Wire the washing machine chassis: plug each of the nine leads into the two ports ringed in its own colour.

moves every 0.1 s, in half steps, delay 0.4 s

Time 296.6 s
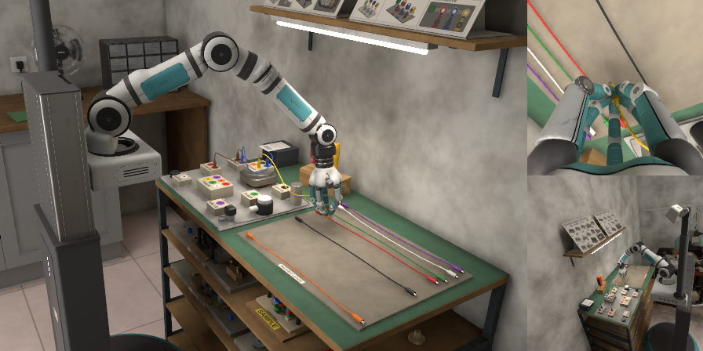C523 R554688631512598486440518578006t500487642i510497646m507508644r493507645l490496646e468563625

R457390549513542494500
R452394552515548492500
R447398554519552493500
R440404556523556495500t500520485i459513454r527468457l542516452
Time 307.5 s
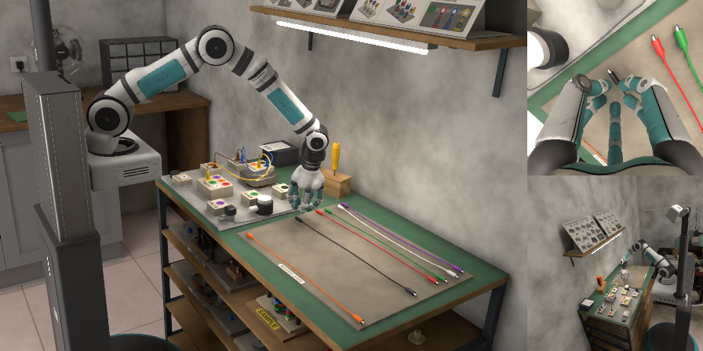C523 R535688638489598515557519420026t500479647i521493647m512517646r488517646l480494646e466558620

R495498503
hold
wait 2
R498518499500502500500
R499538502501506498500
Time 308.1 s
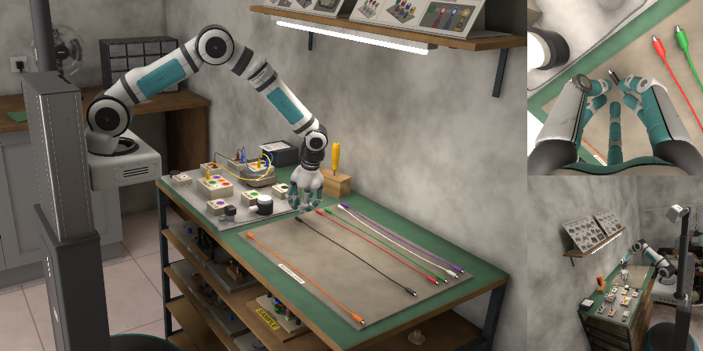C523 R534688639489598515557518420026t500479647i521493647m512517646r488517646l480494646e466558620

R499544502
R498534499
R496524499
R498516499
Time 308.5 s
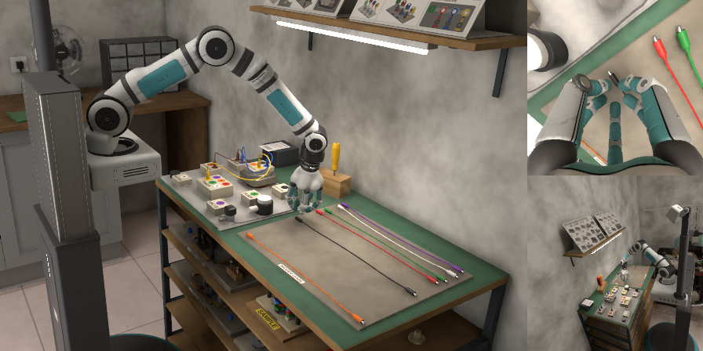C523 R534691639489598515556518419026t500479647i521493647m512517646r488517646l480494646e466558620

R498510499
R498506499
R497502501
R494502505
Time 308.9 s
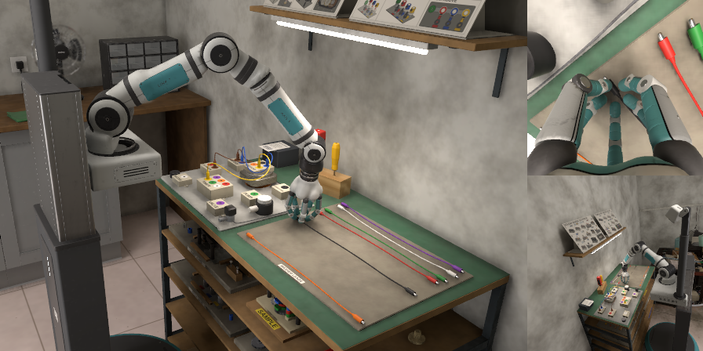C523 R534698639490598515555518418026t500479647i521493647m512517646r488517646l480494646e469563621

R494502506
R494502506t500498501
Rt500497501
hold
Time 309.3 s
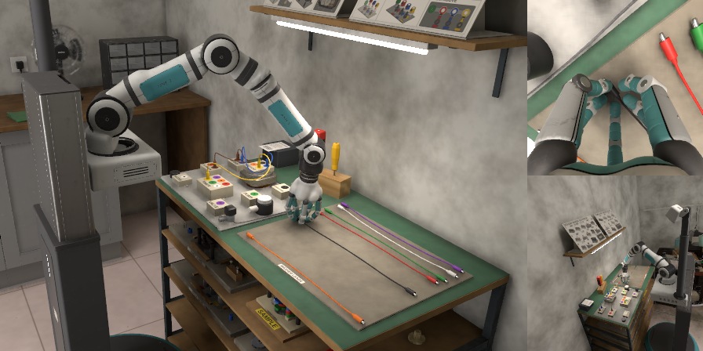C523 R534699640490598516555518418026t500480646i521493647m512517646r488517646l480494646e470564621

hold
Rt500498501
hold
Ri496501500m498497500r502498500l503501500
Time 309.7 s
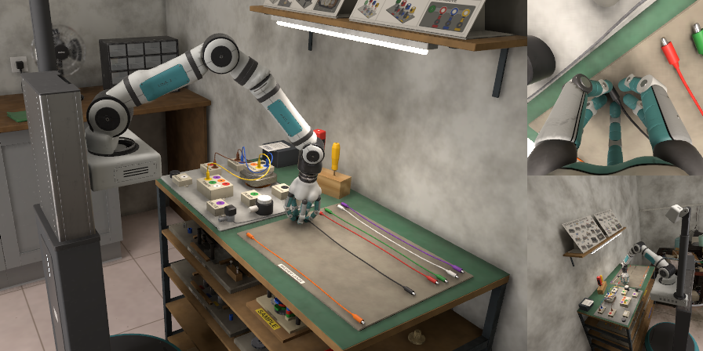C523 R534699641490598515555518418026t500479646i521493647m512517646r488517646l480494646e469564622

R496500501i495502500m497496500r502496500l504501500
R495500503t500499500i495502500r502496500l504501500
R494500505i494502499m497496500r503496500l505501500
R494498505i494502500m497496500r503496500l505501500
Ri495502500m497496500r503496500l505501500
R496496501i495501500m500500499r500500499l505502500
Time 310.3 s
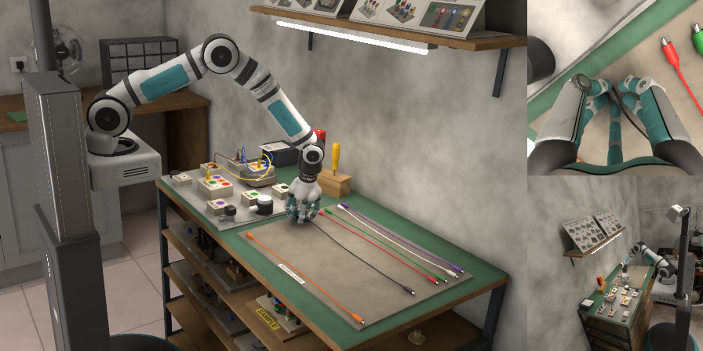C523 R533699641490598516555518418024t500478646i518494647m511516647r489516646l481494646e469564622

R498494499i498500499r500501499l505502500
R498492499t500513494i481506487m487483487r513484488l518506488
R498492499t500525484i466511469m477469471r523470471l533511470
R498490499t500532476i457514453m472463455r528463455l542514452
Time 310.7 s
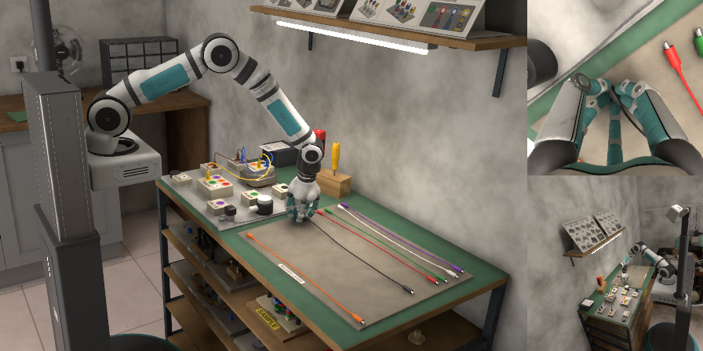C523 R533699642490598515555518418020t500477646i513496647m509512648r490512647l486495647e469564622

R498486499t500525481i458515453m473466458r527466458l541516453
R499482497t500521485i459515455m474468459l541515454
R501476498t500519486l540513457
R500468500m473468458
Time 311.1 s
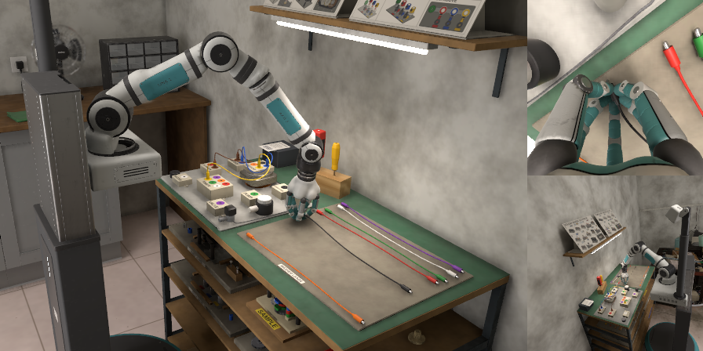C523 R532698642490598515555518418010t500485643i510495646m508508645r492509645l489495647e469563622

R498460499
R498464499
R496480499
R498494499
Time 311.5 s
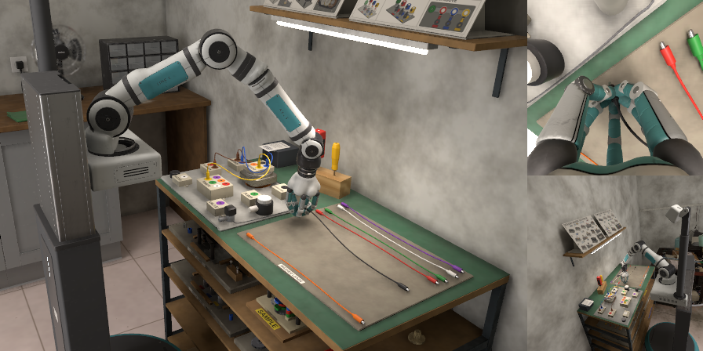C523 R533695642490598515555518418005t500489641i510496646m507507644r493508644l489497646e467561622

hold
hold
hold
R494470519496500499500t500518487i459516454m473469457r527468458l540513456
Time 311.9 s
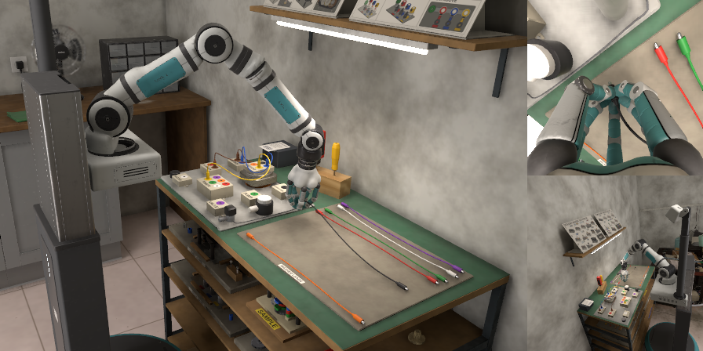C523 R532688642490598515555518418005t500489641i510496646m507507644r493508644l489496646e465557622

R489442541489500494500
R483430568479502487500
R477436587470504482500
R475450605462504475500
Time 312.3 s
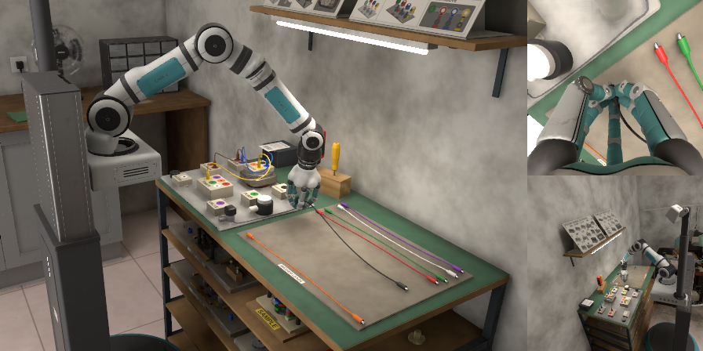C523 R532688642490598515555518418005t500489641i510496646m507507644r493508644l489496646e465557622

R472470613458502474500
R471488617458504474500t500517488m472469456
R474500614460504475500
R476516602467504477500
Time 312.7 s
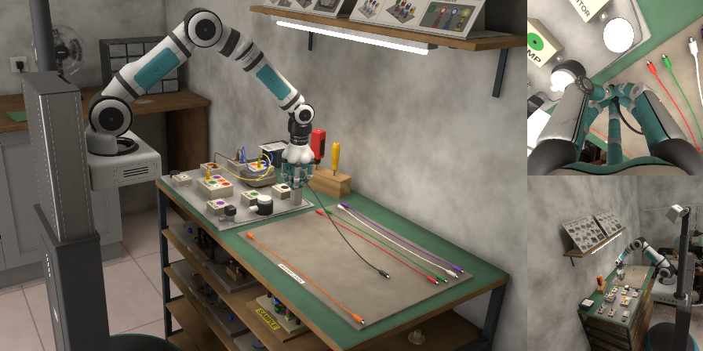C523 R529675657501600498554498416005t500488641i510496646m507507644r493508644l489496646e456548631

R480528584474502481500
R487538553485502489500
R494542525494500494500t500517489i459516453r528468457l541512456
R498528506499500497500t500522483i459514455m475468458r525468459l540513456
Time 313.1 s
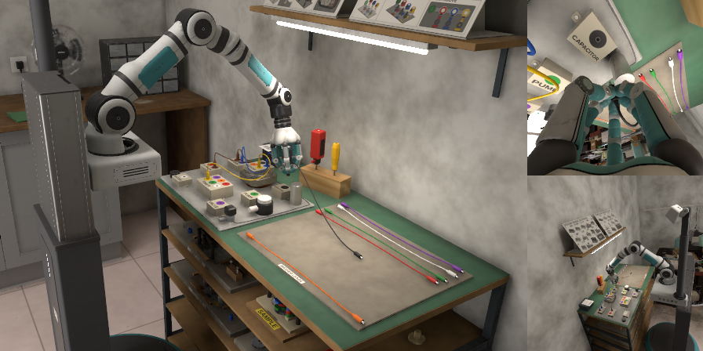C523 R524673681519593468549463421005t500488641i510496646m507507644r493508644l489496646e449550650

hold
hold
hold
hold
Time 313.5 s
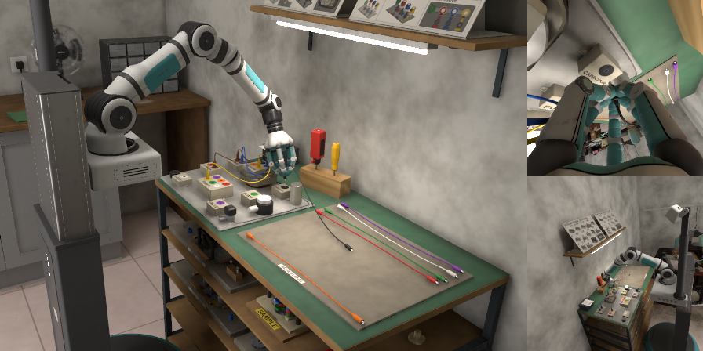C523 R522681691525588458545452425005t500488641i510496646m507507644r493508644l489496646e448560663

R499498496
R500498494
hold
hold
